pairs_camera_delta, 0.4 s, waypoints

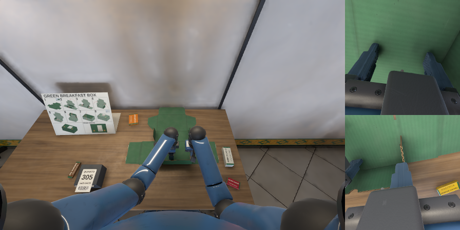R 115 225 823, 0 62 79, 100 0 0, 0. L -7 238 914, 0 62 79, 0 79 -62, 83. Base. Camera 880, 0 -62 -79

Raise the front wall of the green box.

R: position x=+1 y=-39 z=-2 rotation rx=+0.1 ry=-0.3 rz=-0.3 grip=+1 | L: position x=-1 y=+7 z=+7 rotation rx=-0.4 ry=-0.1 rz=-0.6 grip=+1 | base forward=+0 left=+0 turn_left=+0.0
